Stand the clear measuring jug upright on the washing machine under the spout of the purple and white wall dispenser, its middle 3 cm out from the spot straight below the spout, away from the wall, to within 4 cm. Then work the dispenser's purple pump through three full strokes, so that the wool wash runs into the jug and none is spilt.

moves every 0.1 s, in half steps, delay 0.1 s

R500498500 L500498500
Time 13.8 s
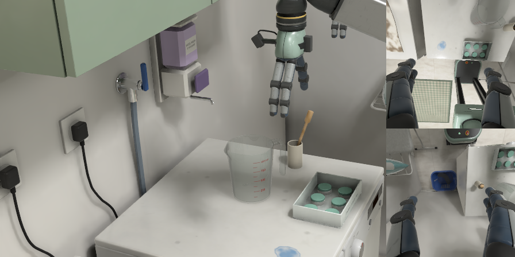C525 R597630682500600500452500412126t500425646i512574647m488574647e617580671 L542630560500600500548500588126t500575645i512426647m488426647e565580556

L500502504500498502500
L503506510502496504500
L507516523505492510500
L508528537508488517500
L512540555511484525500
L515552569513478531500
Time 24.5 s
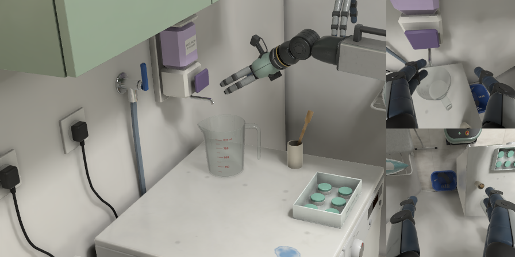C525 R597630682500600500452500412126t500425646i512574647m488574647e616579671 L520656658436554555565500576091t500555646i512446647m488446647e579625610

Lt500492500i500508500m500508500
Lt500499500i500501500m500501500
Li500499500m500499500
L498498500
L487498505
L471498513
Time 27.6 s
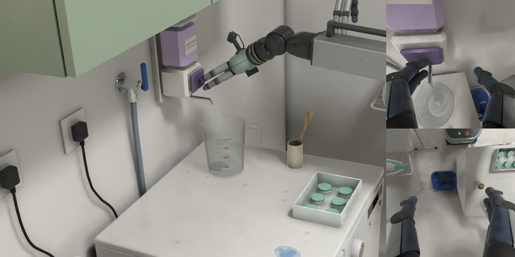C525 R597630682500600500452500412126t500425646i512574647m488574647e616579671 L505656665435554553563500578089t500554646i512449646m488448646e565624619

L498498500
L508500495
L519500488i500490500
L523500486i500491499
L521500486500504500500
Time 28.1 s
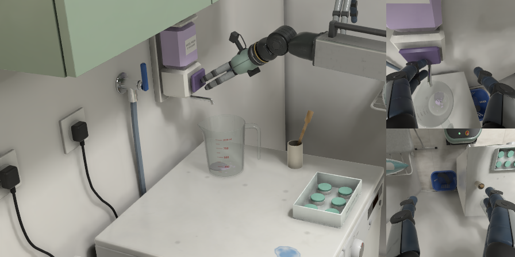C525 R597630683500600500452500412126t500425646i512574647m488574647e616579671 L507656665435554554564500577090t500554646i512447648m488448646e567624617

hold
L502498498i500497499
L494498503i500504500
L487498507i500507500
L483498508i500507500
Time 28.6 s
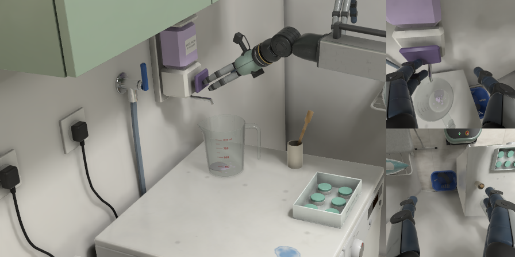C525 R597630682500600500452500412126t500425646i512574647m488574647e616580671 L509656663436554555565500576093t500554646i512440647m488448646e569624616

L483498510i500506500
L483498510i500505500
L485498512i500505500
L483498512
L483498514i500505501
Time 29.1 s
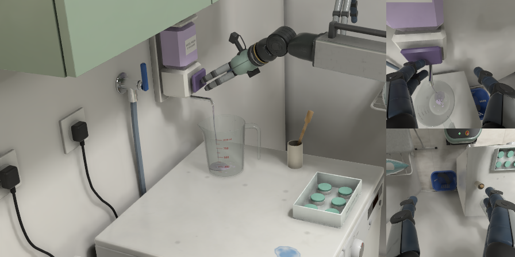C525 R597630682500600500452500412126t500425646i512574647m488574647e616579671 L506656664436554554565500576091t500554646i512445646m488448646e566624617

L483498514
L485498514i500505502
L485498514
Li500505502
hold
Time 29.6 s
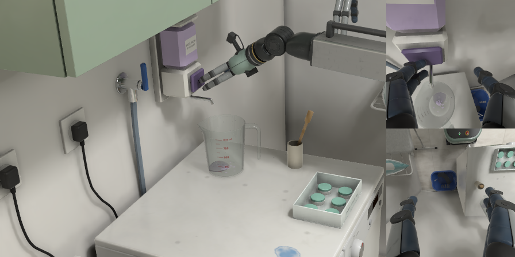C525 R597630682500600500452500412126t500425646i512574647m488574647e616579671 L505656665435554553563499577090t500554646i512447645m488448646e565624618

Li500504502
L493498511
L503498506i500504503
L514498500
L523500493
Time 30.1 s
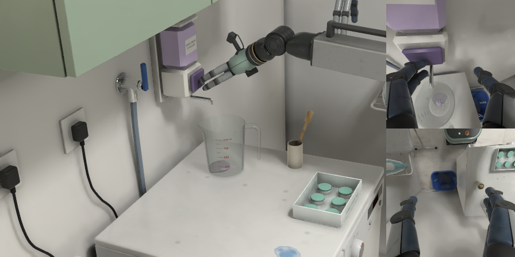C525 R597630682500600500452500412126t500425646i512574647m488574647e616579671 L505656665435554553563500578090t500554646i512447646m488448646e565624618

L527500491
L523500491
hold
L504498500i500502500
L494498503i500498499
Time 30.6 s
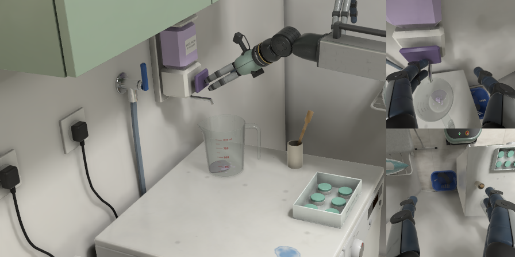C525 R597630683500600500452500412126t500425646i512574647m488574647e616580671 L509656663436554555565500576088t500554646i512450648m488448646e569624616

L487498507i500497498
L483498508
L483498508i500497499
L483498508i500496499
L483498508
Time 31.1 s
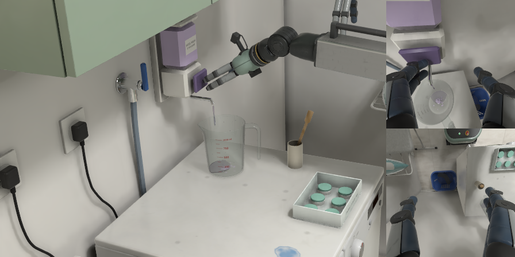C525 R597630682500600500452500412126t500425646i512574647m488574647e616580671 L508656664436554555565500576088t500554646i512450647m488448646e567624617

L483498510i500495500
L481498510i500494500
L483498510i500493500
L483498510
L483498508i500492501
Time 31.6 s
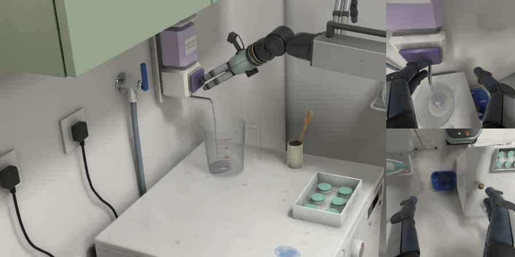C525 R597630682500600500452500412126t500425646i512574647m488574647e616579671 L506656665436554554565500576088t500554646i512450646m488448646e565624618

Li500491501
Li500490501
Li500489501
Li500488501
L483498510i500487501
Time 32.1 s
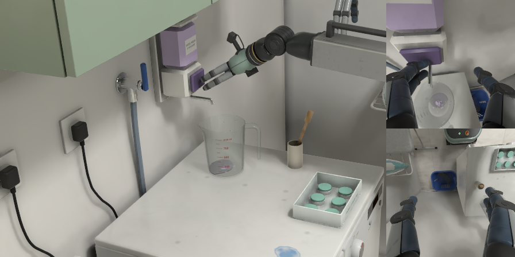C525 R597630682500600500452500412126t500425646i512574647m488574647e616579671 L505656665435554554563499577088t500554646i512451646m488448646e565624618

Li500486500
Li500486500
Li500485500
L487498505
L496498500i500484499
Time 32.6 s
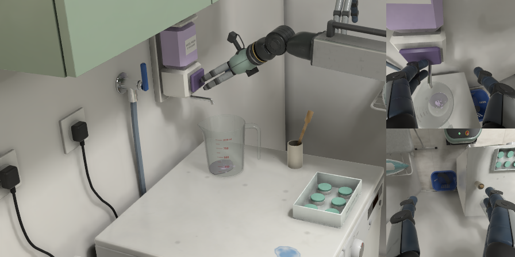C525 R597630682500600500452500412126t500425646i512574647m488574647e616579671 L506656666435554553563499578088t500554646i512450647m488448646e565624619

L509498491
L526498481i500484498m500499500
L547498469t500504500i500480497m500495500
L564496461t500503500i500486497m500498500
L583488453t500508500i500488497m500492500
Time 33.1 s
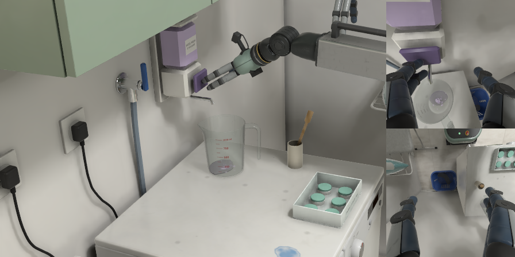C525 R597630682500600500452500412126t500425646i512574647m488574647e616579671 L509655664435554554564500576097t500555646i512436646m488446647e569624616

R502498500 L603480445t500505500i500507501m500497500
L606476442t500509500i500504502m500490500
L599476445t500505500i500508502m500496500
L580480455t500511500i500493501m500487500
L559484468m500489500
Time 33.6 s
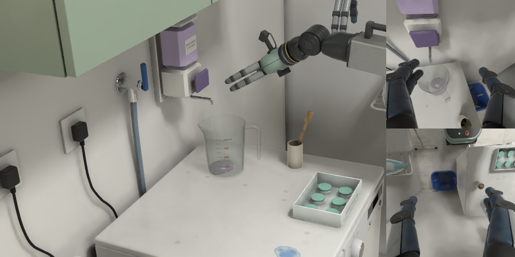C525 R597630682500600500452500412126t500425646i512574647m488574647e616580671 L527652654436554555565500576113t500566646i512434646m488437647e586622605

L536490480t500507500
hold
L508496497t500501500
hold
L502498500
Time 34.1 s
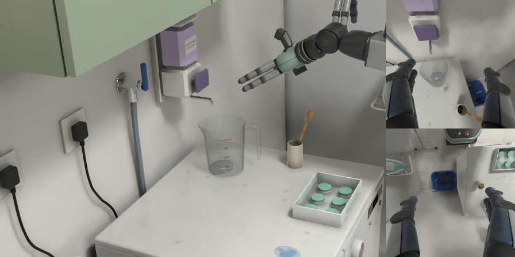C525 R597630682500600500452500412126t500425646i512574647m488574647e616580671 L535651649436554555565500576126t500575646i512426647m488426647e594621601

hold
hold
hold
hold
hold
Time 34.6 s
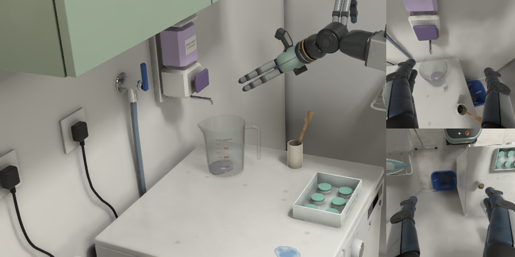C525 R597630682500600500452500412126t500425646i512574647m488574647e616580671 L535651650436554555565500576126t500575646i512426647m488426647e594621601

hold
hold
hold
hold
hold
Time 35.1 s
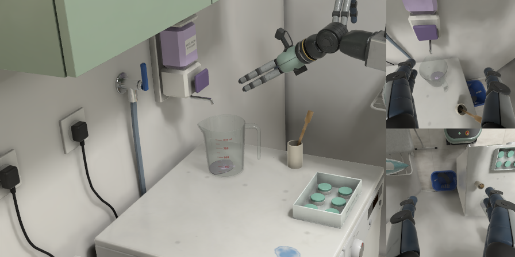C525 R597630682500600500452500412126t500425646i512574647m488574647e616580671 L535651649436554555565500576126t500575646i512426647m488426647e594621601

hold
hold
hold
hold
hold
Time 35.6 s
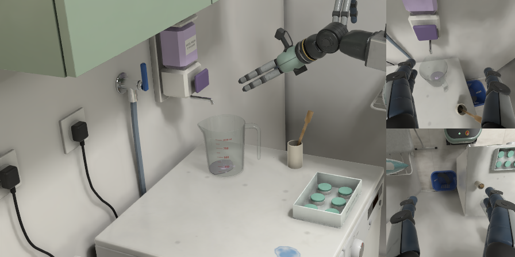C525 R597630682500600500452500412126t500425646i512574647m488574647e616580671 L535651649436554555565500576126t500575646i512426647m488426647e594621601

done
